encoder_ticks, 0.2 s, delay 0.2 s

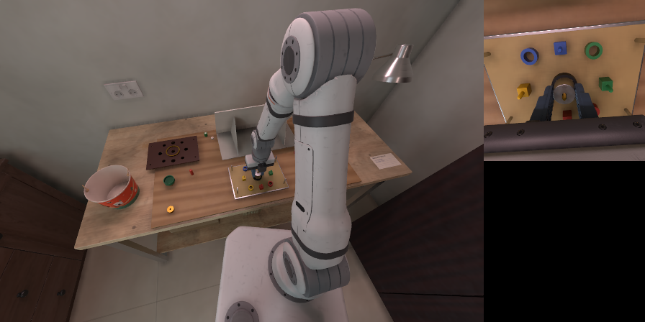R joints -18 27 133 0 20 0, 419 120 873, 0 0 -100, 31 -95 0, 30. Torso joints 521. Base. Head 5 54. Camera -3 156 1543, 58 5 -81, 8 -100 0
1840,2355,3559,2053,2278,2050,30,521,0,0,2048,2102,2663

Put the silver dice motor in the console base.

1840,2369,3559,2053,2262,2048,0,521,0,0,2048,2101,2663
